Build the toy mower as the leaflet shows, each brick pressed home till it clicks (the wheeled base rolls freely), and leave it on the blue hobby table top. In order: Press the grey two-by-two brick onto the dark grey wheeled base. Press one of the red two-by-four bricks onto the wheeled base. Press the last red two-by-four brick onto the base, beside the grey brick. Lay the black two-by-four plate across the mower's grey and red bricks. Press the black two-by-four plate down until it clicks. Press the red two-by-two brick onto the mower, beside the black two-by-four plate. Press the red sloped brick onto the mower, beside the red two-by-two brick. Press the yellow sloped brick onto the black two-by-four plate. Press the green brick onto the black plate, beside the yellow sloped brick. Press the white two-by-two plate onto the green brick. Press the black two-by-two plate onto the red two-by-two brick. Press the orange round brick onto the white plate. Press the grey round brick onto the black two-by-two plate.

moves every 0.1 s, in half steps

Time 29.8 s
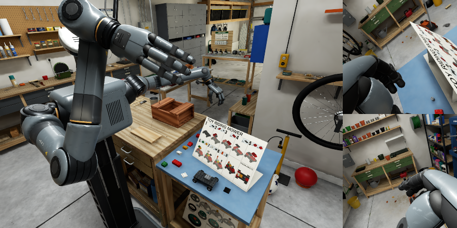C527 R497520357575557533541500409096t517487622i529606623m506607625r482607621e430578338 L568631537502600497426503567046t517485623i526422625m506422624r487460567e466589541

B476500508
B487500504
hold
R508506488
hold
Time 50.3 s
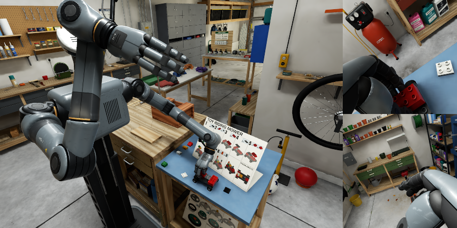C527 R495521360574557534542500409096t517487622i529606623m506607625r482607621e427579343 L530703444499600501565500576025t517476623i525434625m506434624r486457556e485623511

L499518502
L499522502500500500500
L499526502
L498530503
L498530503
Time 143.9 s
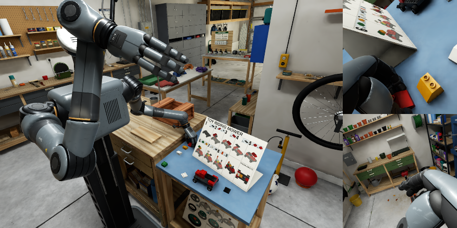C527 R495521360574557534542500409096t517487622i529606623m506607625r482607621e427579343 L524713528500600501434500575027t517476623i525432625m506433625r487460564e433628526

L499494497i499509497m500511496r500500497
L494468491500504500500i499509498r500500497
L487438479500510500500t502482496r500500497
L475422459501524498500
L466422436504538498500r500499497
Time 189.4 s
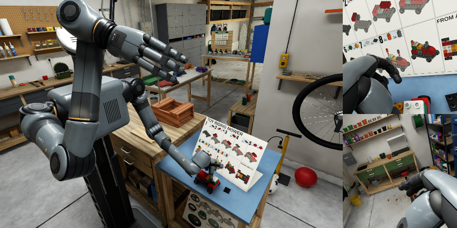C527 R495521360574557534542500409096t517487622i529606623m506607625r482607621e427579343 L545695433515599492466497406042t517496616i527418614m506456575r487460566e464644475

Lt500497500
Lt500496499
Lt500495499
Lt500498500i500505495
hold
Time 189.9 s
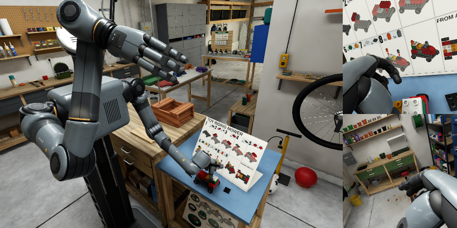C527 R495521360574557534542500409096t517487622i529606623m506607625r482607621e427579343 L545695433515599492466497406037t517492615i527421611m506456575r487460566e464644475

Li500505496
Lt500497500i500500501
Lt500493499i500502501m500500499r500500499
Lm500500497r500500498
Li500502499r500500497
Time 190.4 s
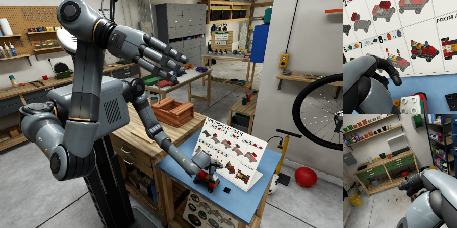C527 R495521360574557534542500409096t517487622i529606623m506607625r482607621e427579343 L545695433515599492466497406030t517487615i527425610m506456573r487460565e464644475

Lt501497499i500501499m500500497
Lt501496495i500503498r500499498
hold
Li500503499
Lt500498498
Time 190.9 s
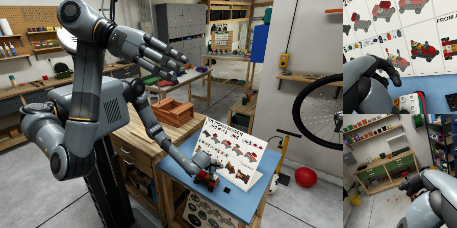C527 R495521360574557534542500409096t517487622i529606623m506607625r482607621e427579343 L545695433515599492466498406024t518483610i526428608m506456570r487459562e464644475

L499490494500502500500t500497498i500502500m500500499r500500499
L496468481502510501500t499501498i500497501m500500505r500501504
L495454465502522501500t499501499m500500505
L495460453502538504500
L498474446504552505500
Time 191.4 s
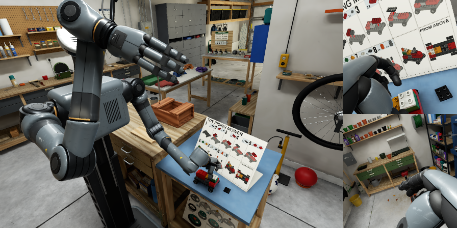C527 R495521360574557534542500409096t517487622i529606623m506607625r482607621e427579343 L544687425511599491447498415025t517482608i526426609m506456575r487460566e465643476

L504488445504558505500i500499500
L509498451502558504500e524492521
L518506459502558504500e528488526
L530512474503558502500e530486530
L537518491505558503500
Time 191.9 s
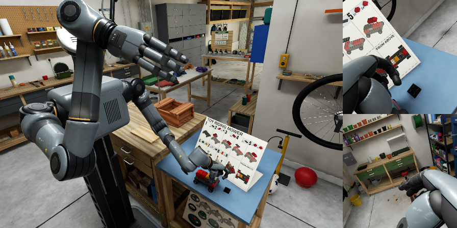C527 R495521360574557534542500409096t517487622i529606623m506607625r482607621e427579343 L549688414503600492411499455025t517482608i527425609m506456575r487460566e472641481

L542520506503558502500
L540520515503558502500
L539522521504558501500
L538524526503558499500
L537526527503558499500e530466552
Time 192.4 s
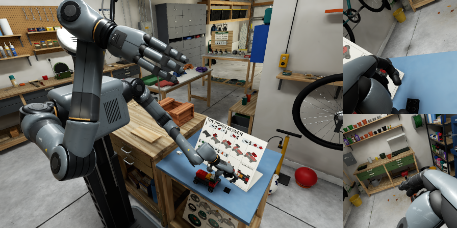C527 R495521360574557534542500409096t517487622i529606623m506607625r482607621e427579343 L559694419499600496400499507025t517482608i527425609m506456575r487460566e479635493

L539530529503558499500
L538536530504556498500
L533546527503550499500
L524544521501538498500
L514526512
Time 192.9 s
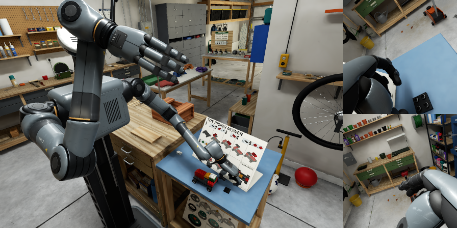C527 R495521360574557534542500409096t517487622i529606623m506607625r482607621e427579343 L567704425500600500413500549025t517482608i527425609m506456575r487460566e487627499

L504506505500504500500
hold
hold
L491522489
L483544479
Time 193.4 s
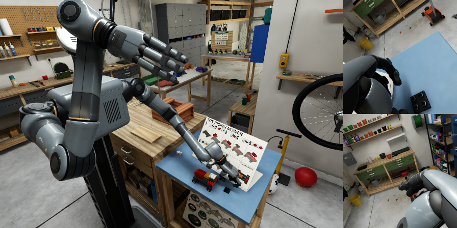C527 R495521360574557534542500409096t517487622i529606623m506607625r482607621e427579343 L566708424500600500413499549025t517482608i527425609m506456575r487460566e487628498

L485552480
L492548490
L498534496
L500518500
hold
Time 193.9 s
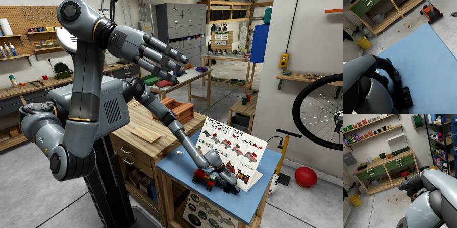C527 R495521360574557534542500409096t517487622i529606623m506607625r482607621e427579343 L565717422500600500413500549025t517482608i527425609m506456575r487460566e485632491

L499502502
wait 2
Lt501497500i500503500
Lt500495500i499505500
hold
Li500505500
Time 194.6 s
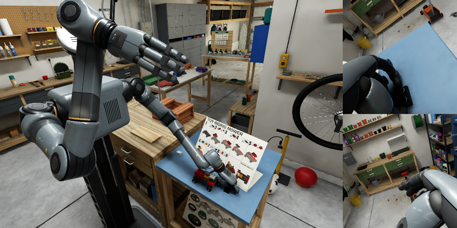C527 R495521360574557534542500409096t517487622i529606623m506607625r482607621e427579343 L565717422500600500413500549019t517478608i526429609m506456575r487460566e485632491

Lt500498500i499505500
Li499505500
Li500501500
Lt501498498i500503498m500500499r500500499
L500502500t501493497i500507496m500500497r500500497
Lt501490496i499510495
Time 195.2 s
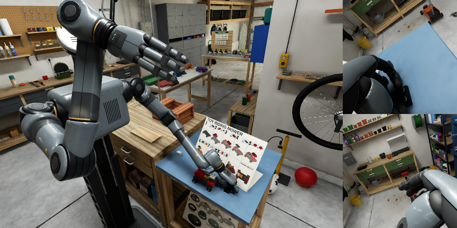C527 R495521360574557534542500409096t517487622i529606623m506607625r482607621e427579343 L565717422500600500413500549015t517476607i526434608m506456573r487460564e485632491

Lt501492498i499509497m500500497r500500497
Lt501489497i499511496m500500497r500500497
Lm500500497r500500497
Li499512495m500500497r500500497
hold
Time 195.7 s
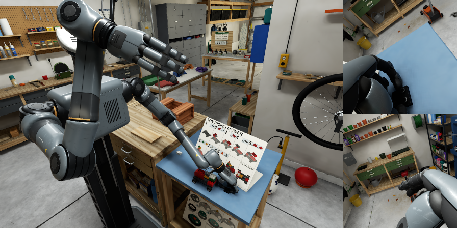C527 R495521360574557534542500409096t517487622i529606623m506607625r482607621e427579343 L565717422500600500413500549014t517475608i526434609m506456569r487460560e485632491

Lm500500497r500499497
hold
Lm500500497
Lm500500497r500499499
L501494498
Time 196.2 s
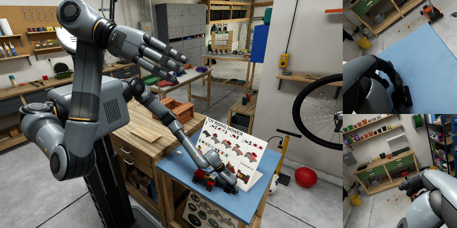C527 R495521360574557534542500409096t517487622i529606623m506607625r482607621e427579343 L565716422500600500413500549014t517475608i526434609m506456564r487458557e485632491

L502468497500504500500
L503434492500512500500
L503408485500528500500
L500396478500544500500
L492398480500552500500t502489496i499511496m500499500r500499499
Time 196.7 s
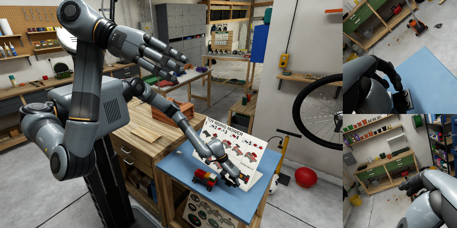C527 R495521360574557534542500409096t517487622i529606623m506607625r482607621e427579343 L565696418501600500427500568011t516474608i525437608m506456564r487458557e492623500

L483408486501556503500
L469424499501558503500
L455438513501558503500
L443458527501556503500
L438474535499556502500
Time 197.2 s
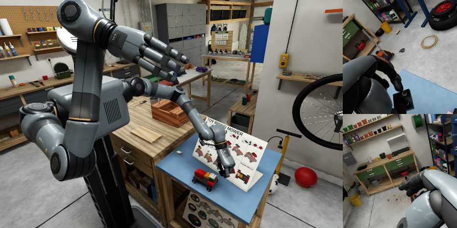C527 R495521360574557534542500409096t517487622i529606623m506607625r482607621e427579343 L554680421501600501470499595011t516473608i525437610m506455564r486457556e501602512

L439490541501558503500i499512493
L440498542501558503500
L440506546501556503500
L440514549500556500500
L446528555500558500500
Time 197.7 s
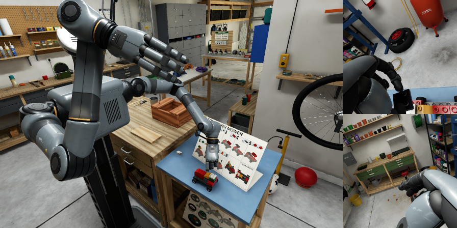C527 R495521360574557534542500409096t517487622i529606623m506607625r482607621e427579343 L538682433502600501522498598010t516473608i525437610m506455564r486457556e499592519

L456542557501556503500
L478558543501544503500
L498564525499530502500
L503544509500516500500
hold
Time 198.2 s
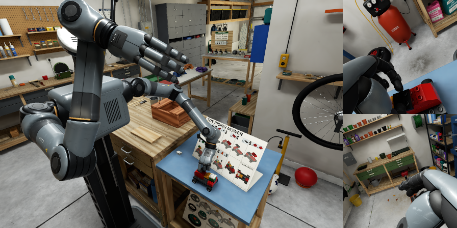C527 R496521360574557534542500409096t517487622i529606623m506607625r482607621e427579343 L534694441502600501550499587010t516473608i525437610m506455564r486457556e498600517

hold
L499498502
hold
hold
L499502494503498507500
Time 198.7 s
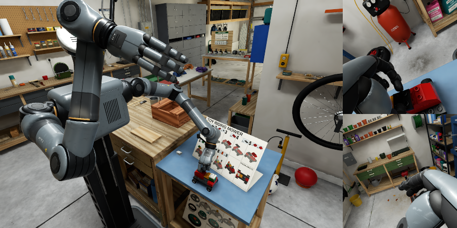C527 R495521360574557534542500409096t517487622i529606623m506607625r482607621e427579343 L534694441502600501549498587010t516473608i525437610m506455564r486457556e498600517

L497504491507496512500e512504482
L493504488509494516500
L493504493507494514500
L493508496503496509500
L498512499502498504500
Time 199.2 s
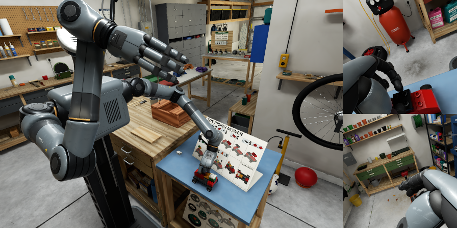C527 R495521360574557534542500409096t517487622i529606623m506607625r482607621e427579343 L532696439490599506546499589010t516473608i525437610m506455564r486457556e500602513

L500510500
hold
L500500500
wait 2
L498498499498500499500
L497500501497500498500
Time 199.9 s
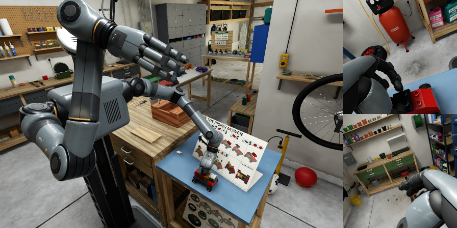C527 R495521360574557534542500409096t517487622i529606623m506607625r482607621e427579343 L532697439490599506546499589010t516473608i525437610m506455564r486457556e500603512

L499506502
L499510502
hold
L498506499t503491497i499512492
hold
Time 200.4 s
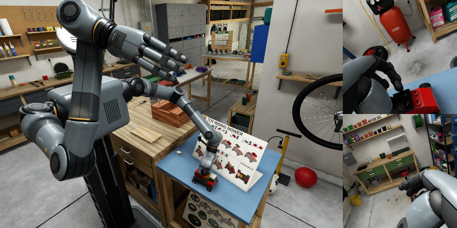C527 R495521360574557534542500409096t517487622i529606623m506607625r482607621e427579343 L532697439491599505546499589010t516473607i525437609m506455564r486457556e499604512

hold
hold
hold
L497508501
L497512501
